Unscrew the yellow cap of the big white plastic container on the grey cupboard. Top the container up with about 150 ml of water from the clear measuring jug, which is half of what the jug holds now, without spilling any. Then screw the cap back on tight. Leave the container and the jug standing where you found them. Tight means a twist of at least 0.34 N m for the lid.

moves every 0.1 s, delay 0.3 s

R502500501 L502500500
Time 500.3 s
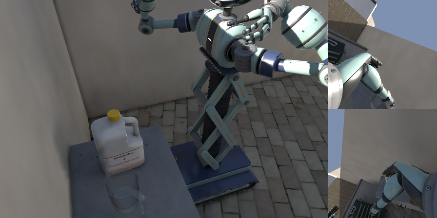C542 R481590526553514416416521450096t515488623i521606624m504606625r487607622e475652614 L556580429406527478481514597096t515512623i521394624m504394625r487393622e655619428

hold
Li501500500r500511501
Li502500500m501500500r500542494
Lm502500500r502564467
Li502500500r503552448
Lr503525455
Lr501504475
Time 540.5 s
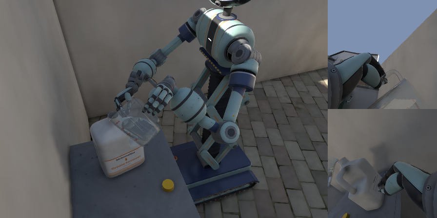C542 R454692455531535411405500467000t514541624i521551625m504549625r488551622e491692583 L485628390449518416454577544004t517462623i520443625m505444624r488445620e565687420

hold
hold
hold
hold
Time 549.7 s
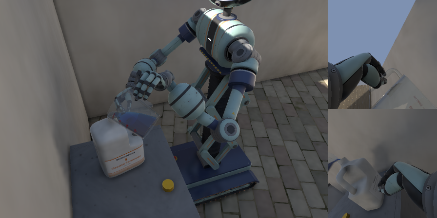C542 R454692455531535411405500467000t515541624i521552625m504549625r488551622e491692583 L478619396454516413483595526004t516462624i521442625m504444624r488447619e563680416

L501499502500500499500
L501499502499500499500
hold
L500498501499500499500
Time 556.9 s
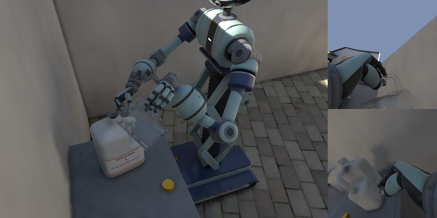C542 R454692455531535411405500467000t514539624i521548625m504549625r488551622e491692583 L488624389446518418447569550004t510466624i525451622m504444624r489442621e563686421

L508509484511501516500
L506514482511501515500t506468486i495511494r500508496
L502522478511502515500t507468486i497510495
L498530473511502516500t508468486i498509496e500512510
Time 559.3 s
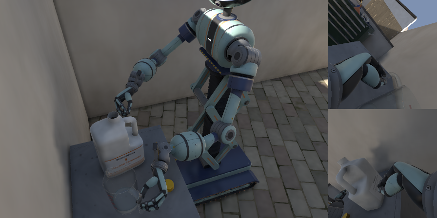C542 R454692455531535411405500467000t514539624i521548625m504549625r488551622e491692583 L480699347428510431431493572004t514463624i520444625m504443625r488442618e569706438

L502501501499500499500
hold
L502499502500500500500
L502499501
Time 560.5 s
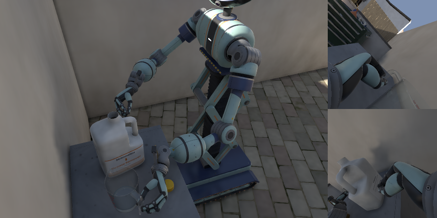C542 R454692455531535411405500467000t514539623i521548625m504549625r488551622e491692583 L480702347429510431430499572008t515464624i519441625m505441625r488443618e569706438

Lt500512500i501490500m500490500r500487503
Lt499509500r499487503
Li501496500
Lr499497501
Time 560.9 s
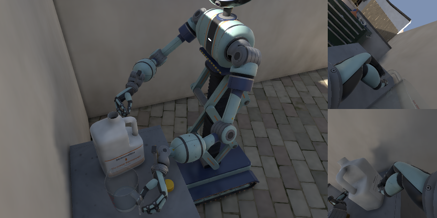C542 R454692455531535411405500467000t514539623i521548625m504549625r488551622e491692583 L480702347429510431430499572021t516471624i519435625m505434625r488434619e569706438

Lr500500501
Lr500502501
hold
Lr500503500
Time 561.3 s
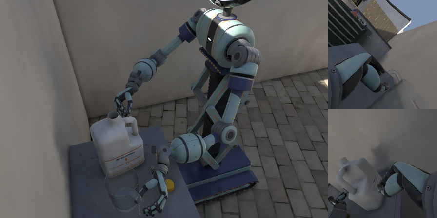C542 R454692455531535411405500467000t514539623i522549625m504549625r488551622e491692583 L480702347429510431430499572030t515476624i520431625m505431625r487427621e569706438

hold
hold
hold
L502499500
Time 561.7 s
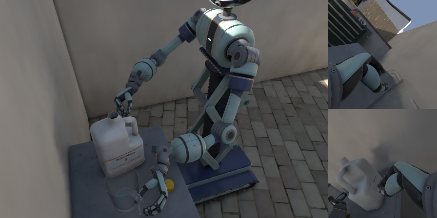C542 R454692455531535411405500467000t514539623i522549625m504549625r488551622e491692583 L480702347429510431430499572030t515476624i520431625m505431625r487429622e569706438

hold
hold
Rt501504499i500501500
hold
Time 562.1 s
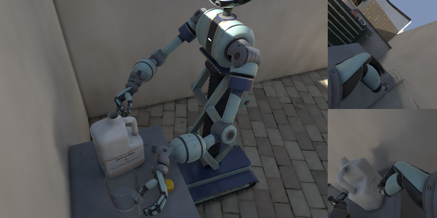C542 R454692455531535411405500467000t514539623i522549625m504549625r488551622e491692583 L480702347429510431430499572030t515476624i520431625m505431625r487430622e569706438

hold
L513495513499500500500
L525492524499501498500
L529492527501506490500e531508500
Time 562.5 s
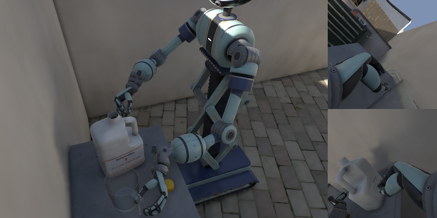C542 R454692455531535411405500467000t514539624i521548625m504549625r488551622e491692583 L480702347429510431430499572030t515476624i520431625m505431625r487430622e569706438

Rt501503499 L526491523502511481500e536499489
L519493517503515476500e534489479
L512495512504517473500e528480471
Ri500502500 L509496510504518471500e522473466
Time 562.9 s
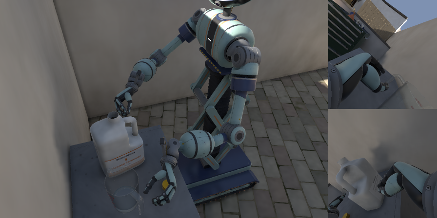C542 R454692455531535411406500467000t514539624i521548625m504549625r488551622e491692583 L490699357425522437437508578030t515476624i520431625m505431625r487430622e586709438

L509496510504518471500e517467465
L510496510505518472500
L510495509505518472500
Ri501502500 L509496509505518472500
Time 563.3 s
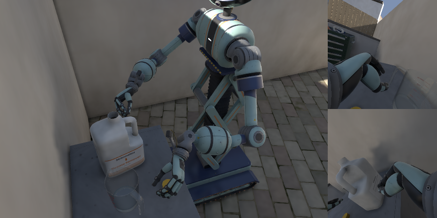C542 R454692455531535411405500467000t514539624i521548625m504549625r488551622e491692583 L494699363428557460467523592030t515476624i520431625m505431625r487430622e601698424

L508496509505518472500
L508496509505518472500
L508497510505517472500
L508498510504516474500
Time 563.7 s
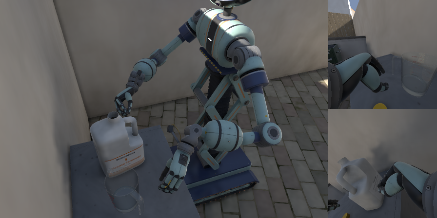C542 R454692455531535411405500467000t514539623i522548625m504549625r488551622e491692583 L497698368451585482504523597030t515476624i520431625m505431625r487430622e605681412

L507501510504515476500
L508509511504513480500e475497497
L508517513503510485500e481503500
L508521512502506492500
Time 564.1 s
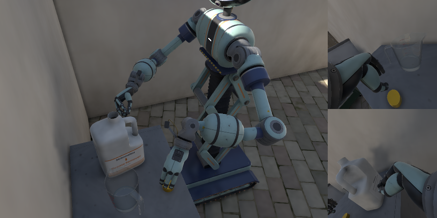C542 R454692455531535411405500467000t514539623i522548625m504549625r488551622e491692583 L500699374486599496535509593030t515476624i520431625m505431625r487430622e601669405

L507520509501502497500
L506512505
hold
hold
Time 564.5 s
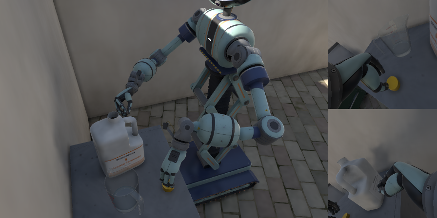C542 R454692455531535411405500467000t514539623i522548625m504549625r488551622e491692583 L503707379501600500545500589030t515476624i520431625m505431625r487430622e600669405

hold
hold
hold
L503500500
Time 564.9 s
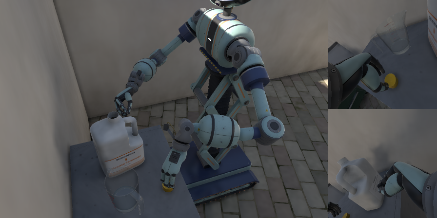C542 R454692455531535411405500467000t514539623i522548625m504549625r488551622e491692583 L503708379500600500545500589030t515476624i520431625m505431625r487430622e600669405

hold
hold
hold
Lt500501501i501498501
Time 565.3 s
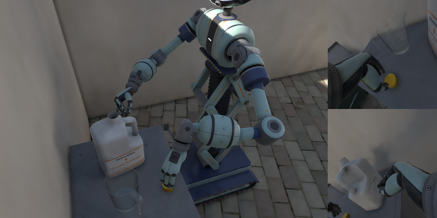C542 R454692455531535411405500467000t514539623i522548625m504549625r488551622e491692583 L503708379500600500545500589030t515476624i520431625m505431625r487430622e600669405

Lt500509502i501489503m500494502r500505497
Lt500521502i502477502m500482503r501522485
Lt500530499i502473499m501472501r502528467
Lt500528497i502476497m502470499r503524454
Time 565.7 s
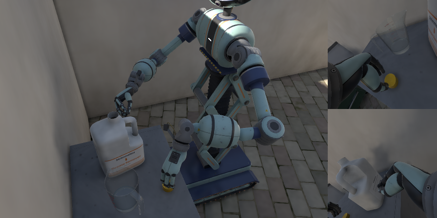C542 R454692455531535411405500467000t514539623i522548625m504549625r488551622e491692583 L503708379500600500545500589035t515478625i521427627m505429625r487431621e600669405

Li501485497m502480498r501508463
Lr501502481
Lm500497499r500501493
Lr500500496
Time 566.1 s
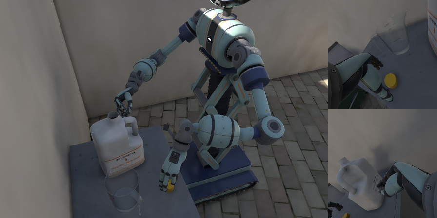C542 R454692455531535411405500467000t514539623i522548625m504549625r488551622e491692583 L503708379500600500545500589096t515510624i523396625m506397626r490461575e600669405

L502504499t500493502i500503501m500503500
L500513499t500489502i500507501m500507500
L499519499t500487501i500510500m500510500
L500519499t500489500i500509500m500511500
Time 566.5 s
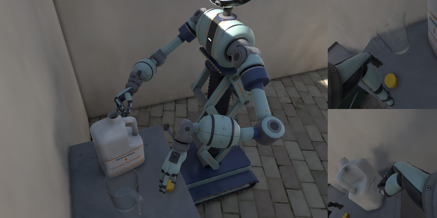C542 R454692455531535411405500467000t514539623i522548625m504549625r488551622e491692583 L503709379500600500545500589096t515511623i523396625m506394625r490460567e600669405

L501517500t500492499m500511500
L502514501t500491500i501505499m500511500
L503509500t500496500i501507500m500505500
Lt500496500i500503500m500505500
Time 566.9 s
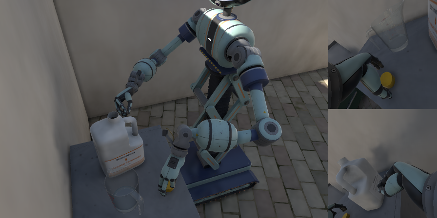C542 R454692455531535411405500467000t514539623i522548625m504549625r488551622e491692583 L502717378500600500545500589073t515496625i523408626m506407625r490460567e599673407

Li500504500m500504500
Li500503500
hold
Lt500496500i500504500m500504500
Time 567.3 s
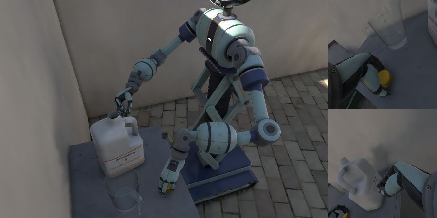C542 R454692455531535411405500467000t514539623i522548625m504549625r488551622e491692583 L502719378500600500545500589061t515490624i524413626m506415625r490460567e599674407

Li500504500m500505500
Lt500496500i500504500m500505500
Lt500496500i500505500m500505500
Lt500496500i500505500m500505500
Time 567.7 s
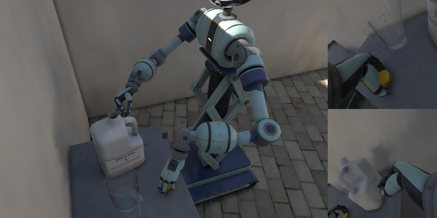C542 R454692455531535411405500467000t514539623i522548625m504549625r488551622e491692583 L502719378500600500545500589054t515487624i524418626m506420626r490460567e599674407

Ri500502500 Lt500496500i500506500m500505500
Lt500496500i500506500m500505500
Lt500501500i500506500m500503500
Lt501493499i499503499m500503499r500500499
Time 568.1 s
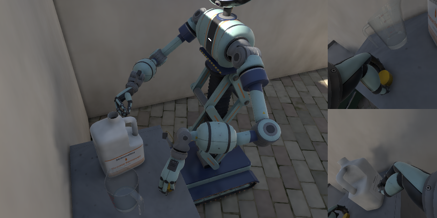C542 R454692455531535411405500467000t514539623i522548625m504549625r488551622e491692583 L502719378500600500545500589044t515484624i524424626m506425626r490460567e599674407

Lt501484497i499506498m500506497r500500497
Lt502477495i499508498m500508497
Li499509498r500500497
Lt501479496i499511498m500510498r500500497
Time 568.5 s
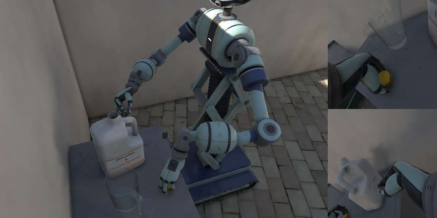C542 R454692455531535411405500467000t514539623i522548625m504549625r488551622e491692583 L502719378500600500545500589042t515483624i524426625m506427625r490460566e599674407

hold
Lm500510497r500500497
hold
Rt500503499 Lr500499497
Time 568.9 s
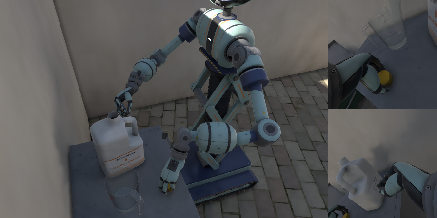C542 R454692455531535411405500467000t514539623i522548625m504549625r488551622e491692583 L502719378500600500545500589040t515482624i524426625m506427625r490460562e599674407

R500498498500501500500 L503490500
R495496495500502500500 L503472500
R491494493500502500500 L502455500t502479496r500499498
R487493491500503500500 L502445501
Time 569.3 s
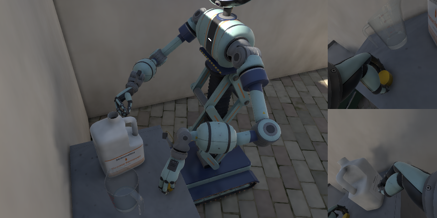C542 R453692455530535411405500468000t514539623i522548625m504549625r488551622e491692582 L502718379500600500545500589040t515482624i524426625m506428625r490459559e599674407

R486492490500504500500 L501439501
R485492489500504500500t501503499 L500437502500499500500r500499499
R484491488500504500500 L496437504500496500500
R484491488500504500500 L489439509500492500500
